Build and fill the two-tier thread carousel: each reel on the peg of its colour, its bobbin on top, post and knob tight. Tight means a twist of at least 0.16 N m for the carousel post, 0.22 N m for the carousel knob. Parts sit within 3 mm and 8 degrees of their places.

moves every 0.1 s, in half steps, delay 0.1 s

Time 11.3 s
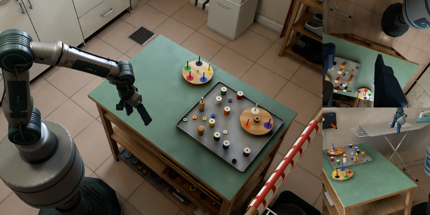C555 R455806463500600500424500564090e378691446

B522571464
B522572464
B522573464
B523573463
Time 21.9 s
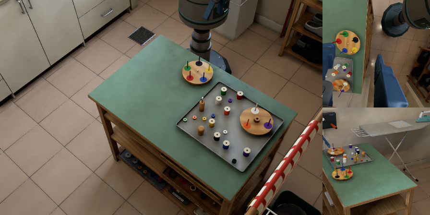C555 R569806616500600500579500562090e570692696

B570531432
B570530432
B569529433
B568529434
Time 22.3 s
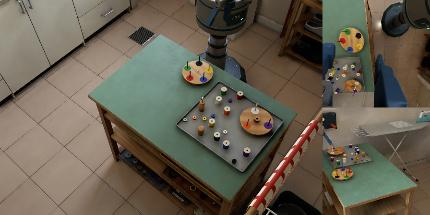C555 R574806601500600500590500544090e592691679

B567529436
B566529437
B564528438
B562528440
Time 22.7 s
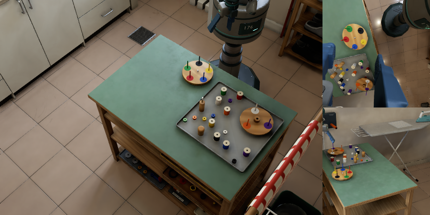C555 R576806586500600500596500526090e609691659

B560527442
B558526444
B556524446
B553524448
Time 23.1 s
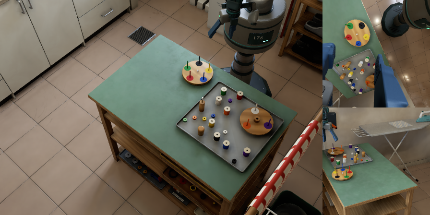C555 R576806572500600500600500509090e620691639

B551523451
B548522454
B545520456
B542519459
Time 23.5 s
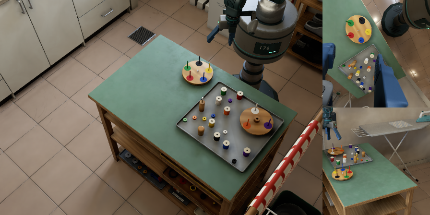C555 R573806561500600500600500494090e627691620

B539518462
B535517465
B532515469
B529513472
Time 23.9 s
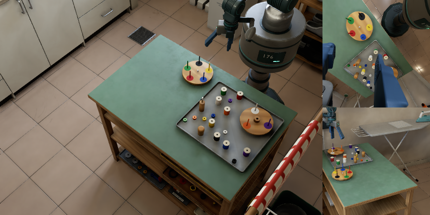C555 R570806552500600500599500483090e631691605

B525512475
B521511479
B518509483
B515507486
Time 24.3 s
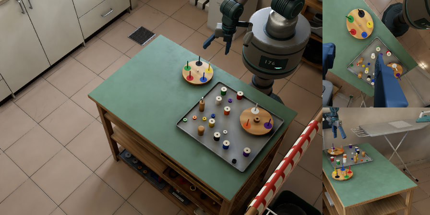C555 R568806547500600500597500475090e632691595

B511505489
B507503493
hold
hold
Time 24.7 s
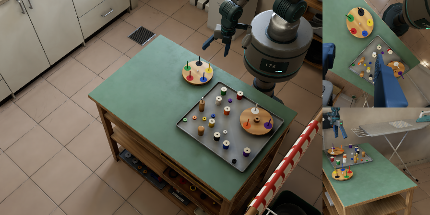C555 R566806545500600500596500472090e633691590

hold
R494510489500500500496
R484524473500500500487
R473540457
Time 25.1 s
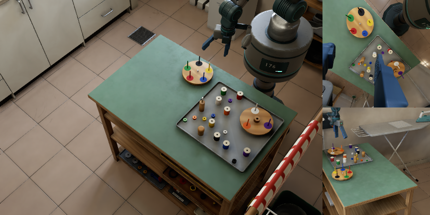C555 R566807544500600500596500472088e631692589

R465552446500498500491
R459558437
R456562433498498500490
R456562433
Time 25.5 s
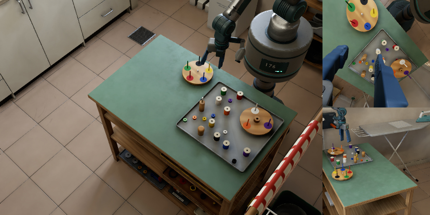C555 R558818532501600501596500473068e619698578

R456562435498498502490
R459564439498498502500
R462564444498498502495
R473558458
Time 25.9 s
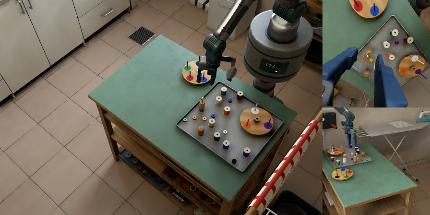C555 R548832518501600501597500474048e606710565

R485550475
R494536491
R498520498
R502508502
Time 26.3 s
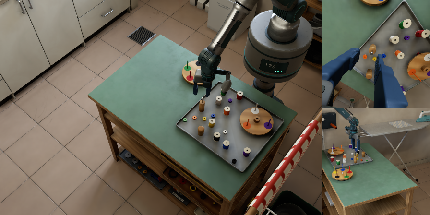C555 R544844512500600501597500475042e599718559

R502502502
R502500500
hold
R502498502
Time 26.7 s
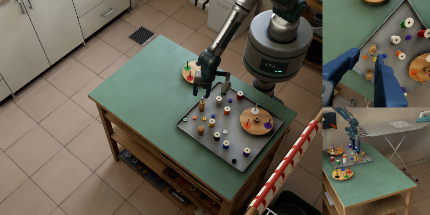C555 R543845512500600500597500475042e599719558

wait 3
R504494501
R505494503
hold
hold
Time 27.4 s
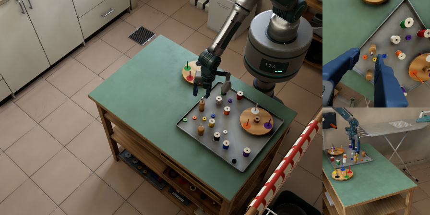C555 R544845512500600500597500475042e599719558

hold
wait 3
R502514502500498500497
R502534500500498500495
R504550499
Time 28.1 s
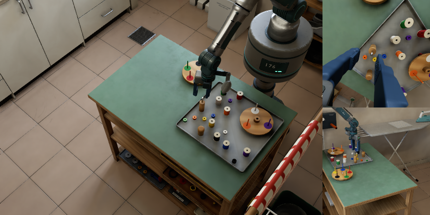C555 R544846512500600500597500475042e599719558

R504556499
R504556501
R502550502
R502536502
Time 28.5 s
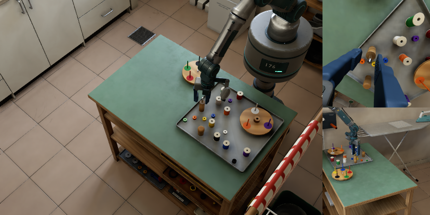C555 R544858512500600501597500476037e594726554

R502524502498500500497
R502512502
R500508502
hold
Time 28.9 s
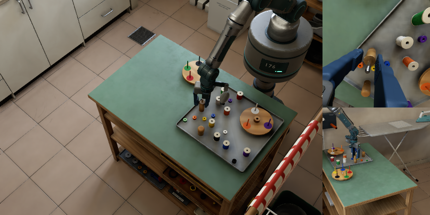C555 R544865512500600500597500476034e592729553

hold
R502496502
R502498502500500500483
R502498502
hold
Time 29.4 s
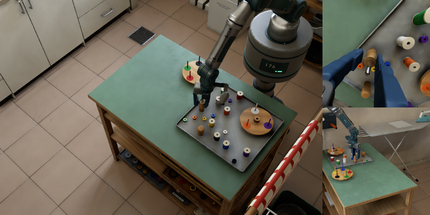C555 R544866512500600500597500476034e592730552

hold
hold
hold
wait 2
R502478508
